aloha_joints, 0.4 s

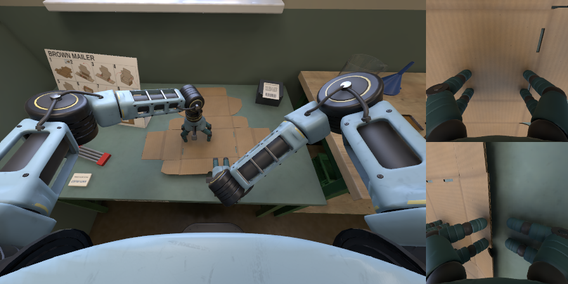R joints 91 11 -128 126 -139 76 129, 335 -30 6, 47 2 -88, -88 -3 -47, 25, tips 19 -21 109, 19 21 109, -19 20 109, -19 -21 109. L joints 82 20 -104 78 -96 71 153, 511 69 17, 4 0 -100, -3 100 0, 84, tips 19 51 131, 19 -50 131, -19 -50 131, -19 50 131. Torso joints 689. Base. Head 0 57. Camera 121 0 575, 54 0 -84, 0 -100 0
[1.434, 0.349, -1.821, 1.368, -1.677, 1.237, 2.663, 0.75, 0.019, 0.051, 0.131, 0.019, -0.050, 0.131, -0.019, -0.050, 0.131, -0.019, 0.050, 0.131, 1.582, 0.189, -2.231, 2.206, -2.427, 1.334, 2.256, 0.23, 0.019, -0.021, 0.109, 0.019, 0.021, 0.109, -0.019, 0.020, 0.109, -0.019, -0.021, 0.109, 0.689, 0.000, 0.000, 0.000, -0.001, 0.998]

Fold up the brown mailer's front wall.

[1.415, 0.342, -1.835, 1.356, -1.697, 1.211, 2.664, 0.75, 0.018, 0.050, 0.131, 0.019, -0.050, 0.131, -0.019, -0.050, 0.131, -0.019, 0.050, 0.131, 1.616, 0.216, -2.229, 2.132, -2.390, 1.249, 2.173, 0.23, 0.019, -0.020, 0.109, 0.019, 0.021, 0.109, -0.019, 0.020, 0.109, -0.019, -0.021, 0.109, 0.692, 0.000, 0.000, 0.000, 0.000, 0.998]
